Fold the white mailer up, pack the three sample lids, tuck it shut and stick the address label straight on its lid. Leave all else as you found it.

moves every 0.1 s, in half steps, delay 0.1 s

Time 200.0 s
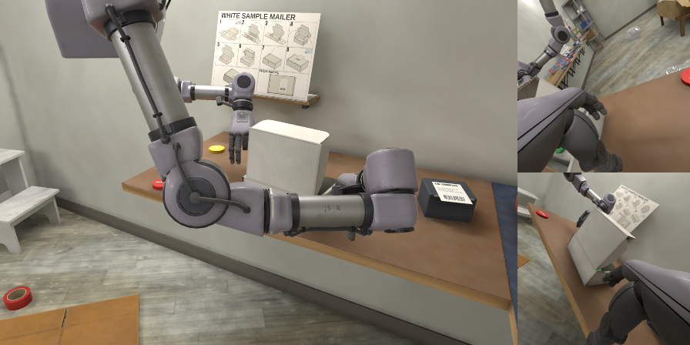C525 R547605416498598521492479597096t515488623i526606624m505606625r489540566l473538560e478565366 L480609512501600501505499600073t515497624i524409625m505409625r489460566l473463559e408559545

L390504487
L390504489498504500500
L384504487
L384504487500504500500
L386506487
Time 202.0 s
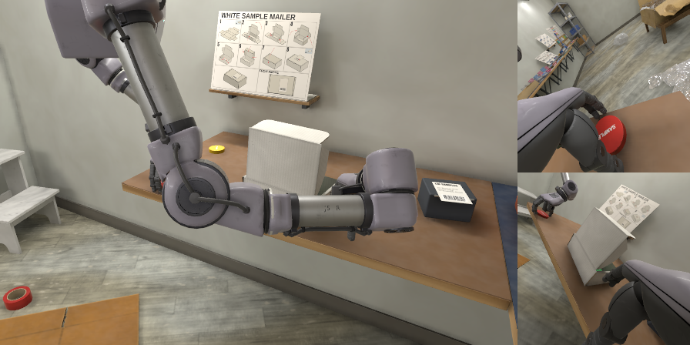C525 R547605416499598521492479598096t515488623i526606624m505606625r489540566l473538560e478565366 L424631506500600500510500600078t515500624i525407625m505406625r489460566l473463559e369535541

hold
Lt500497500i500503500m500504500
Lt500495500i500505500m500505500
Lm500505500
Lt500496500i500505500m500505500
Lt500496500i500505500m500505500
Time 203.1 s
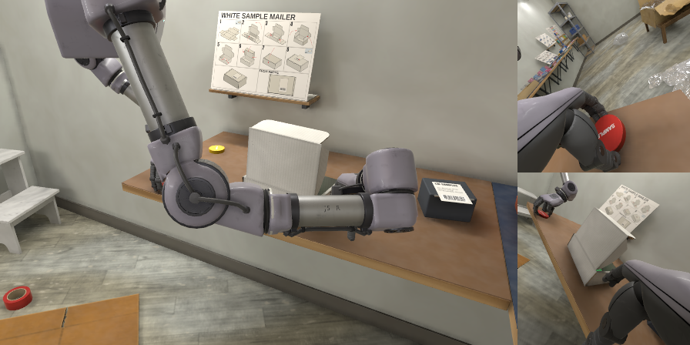C525 R547605416498598521492479598096t515488623i526606624m505606625r489540566l473538560e478565366 L424631506500600500510500600059t515491624i524417625m505416625r489460566l473463559e369535541

Li500499500m500505500
Lt500496500i500502500m500501500
Lt501486499i500506499m500503499r500499498l500500499
Lt501478498i499510499m500506499r500500497l500500497
Lt501478497i499511499m500509498
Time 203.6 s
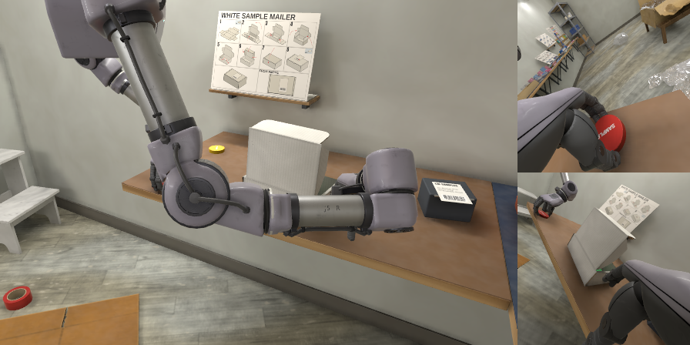C525 R547605416498598521492479598096t515488623i526606624m505606625r489540566l473538560e478565366 L424631506500600500510500600056t515490624i524418625m505419625r489460565l473462559e369535541

Lt501479497i499512499m500511498r500500497
Li499513499r500500497l500500498
Ll500500498
L500490502r500500497l500500498
L500470502t502479497i499512499l500499498
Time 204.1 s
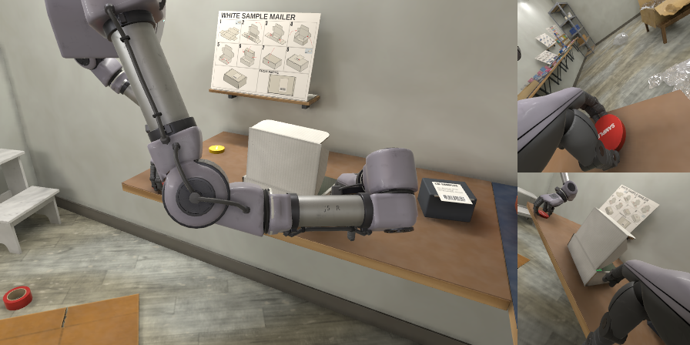C525 R547605416498598521492479598096t515488623i526606624m505606625r489540566l473538560e478565366 L424631506500600500510500600055t514489624i524419625m505420625r489460561l473462555e369535541

L500452502
L500446500r500499497l500499498
L500458500
L498480500
Lr500499499l500499499
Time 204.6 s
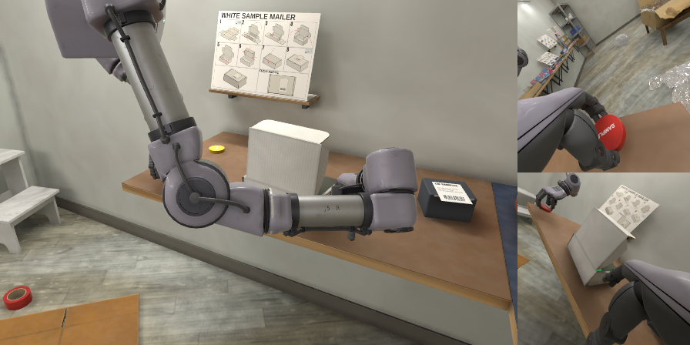C525 R547605416498598521492479597096t515488623i526606624m505606625r489540566l473538560e478565366 L424621506500600500510500600054t515489624i524419625m505420625r488459557l473461552e370527550

L500500498
hold
L510480502
L526446503
L554438509
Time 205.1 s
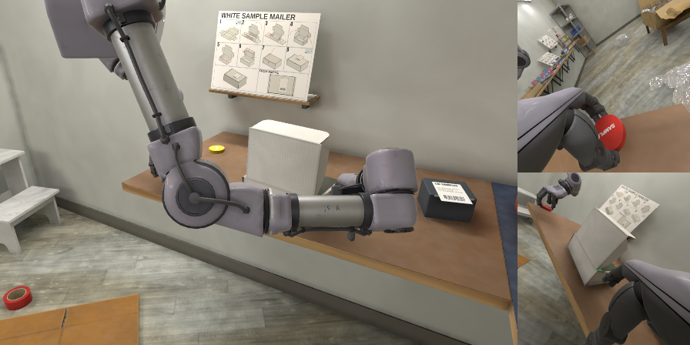C525 R547605416498598521492479598096t515488623i526606624m505606625r489540566l473538560e478565366 L424619506500600500510500600054t515489624i524419625m505420625r488458556l472460551e371526552

L586460512
L608486511
L614496509498502500500
L616496513
L616496515
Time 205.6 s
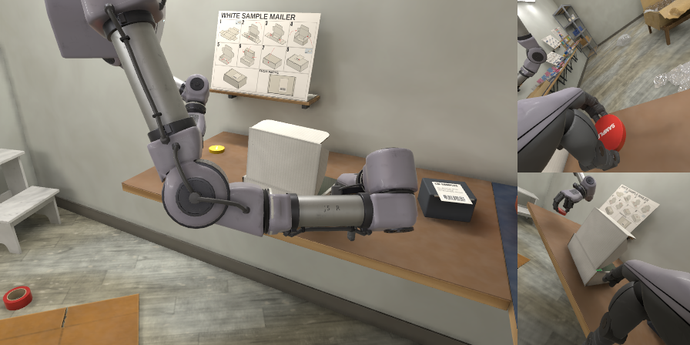C525 R547605416499598520492479598096t515488623i526606624m505606625r489540566l473538560e477565366 L446611508500600500510500599054t515489624i524419625m505420625r488458556l472460551e383535557

L614496513
L614496513502500500500
L612496513
L612496513
L612496513
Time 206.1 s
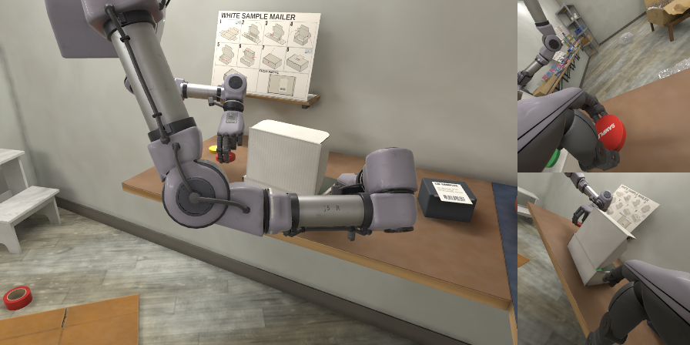C525 R547605416499598520492479598096t515488623i526606624m505606625r489540566l473538560e477565366 L478610512500600500511500599054t515489624i524419625m505420625r488458556l472460551e404557546

L612496513502502500500
L614496513
L616496513
L612496513
L614496513
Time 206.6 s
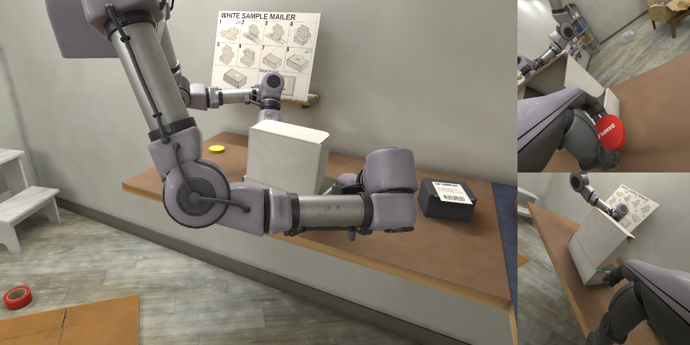C525 R547605416499598520492480598096t515488623i526606624m505606625r489540566l473538560e477565366 L507609515500600500512500599054t515489624i524419625m505420625r488458556l472460551e433566537

L602494501
L582494480500502498500
L537498453500504498500
L484500426
L448512419502502500500
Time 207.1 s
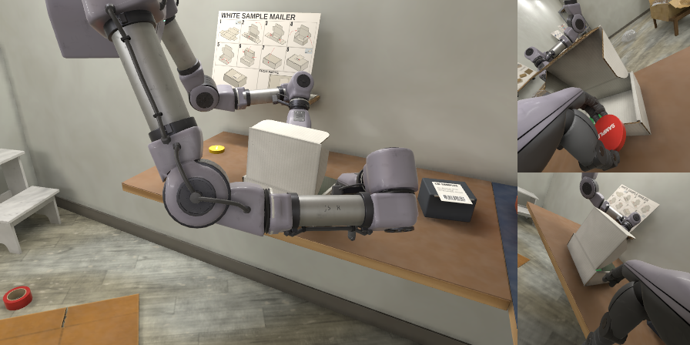C525 R548605416499598521492479598096t515488623i526606624m505606625r489540566l473538560e477565366 L526607510500600500514500599054t515489624i524419625m505420625r488458556l472460551e456565529

L442530425500502500500
L459550445
L473570461
L475574467
L473562463
